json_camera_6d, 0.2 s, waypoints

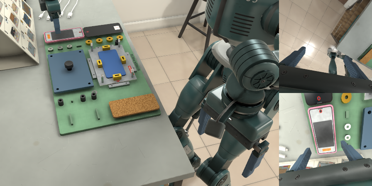R -345 -280 1364, -3 71 70, 37 66 -65, 86. L 165 107 648, -3 72 70, -58 -58 57, 110. Base. Camera 842, 3 -72 -70
{"right": {"position": [-0.345, -0.280, 1.364], "rotation": [0.927, -0.243, 0.286, 0.374, 0.660, -0.652], "gripper": 0.086}, "left": {"position": [0.165, 0.107, 0.648], "rotation": [-0.813, 0.386, -0.436, -0.582, -0.582, 0.568], "gripper": 0.110}, "base": [0.000, 0.000, 0.000]}

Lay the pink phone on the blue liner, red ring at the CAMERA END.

{"right": {"position": [-0.347, -0.269, 1.377], "rotation": [0.953, -0.184, 0.240, 0.299, 0.683, -0.666], "gripper": 0.086}, "left": {"position": [0.166, 0.107, 0.648], "rotation": [-0.813, 0.386, -0.436, -0.582, -0.582, 0.568], "gripper": 0.110}, "base": [0.000, 0.000, 0.000]}
